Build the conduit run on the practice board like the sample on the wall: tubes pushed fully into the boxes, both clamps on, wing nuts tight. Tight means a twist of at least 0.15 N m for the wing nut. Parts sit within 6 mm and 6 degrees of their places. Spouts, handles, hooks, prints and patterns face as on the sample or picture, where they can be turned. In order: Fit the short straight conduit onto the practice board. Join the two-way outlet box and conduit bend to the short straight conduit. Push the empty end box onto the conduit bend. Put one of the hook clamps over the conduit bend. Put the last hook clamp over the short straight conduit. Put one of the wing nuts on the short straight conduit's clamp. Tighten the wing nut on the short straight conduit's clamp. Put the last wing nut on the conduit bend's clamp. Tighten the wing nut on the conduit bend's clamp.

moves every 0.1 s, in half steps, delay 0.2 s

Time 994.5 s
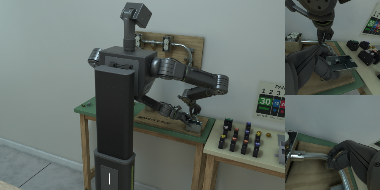C522 R592700664496600509583498555009t514529603i522551606m509552605r491536547l482536543e605619590 L581697628573562471464498407045t510491604i519434605m503433606r490433603l477437592e478653657

hold
hold
hold
Rt505529485i494481491m496483492 L491498503501500498500
L483500507503502497500e486508506
L478500510503504497500e477514508
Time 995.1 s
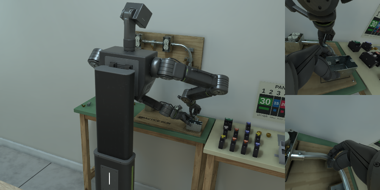C522 R592700664497600509583498555009t514529603i522551606m509552606r491536547l482536543e605619590 L582697629574562472466498406045t510491604i519434605m503433606r490433603l477437591e478653657

L478502512503504497500e473516507
Ri500482492 L485500514501500498500e480514498
L492500519501496498500e486514492
L500498521501492498500e492512485
L500498521502490499500e495512482
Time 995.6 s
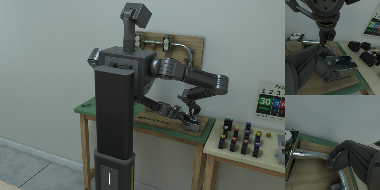C522 R591700664496600509583498555010t513529603i518551606m508551605r491536547l482536543e605619590 L579698631574561471464499407045t510491604i519434605m503433606r490433603l477437591e474655658

Rt502528485i494480491 L499498518e498508485
L495498515502492501500
Rt501527486i492478491m495482491 Ll499497501
hold
Ll499497501
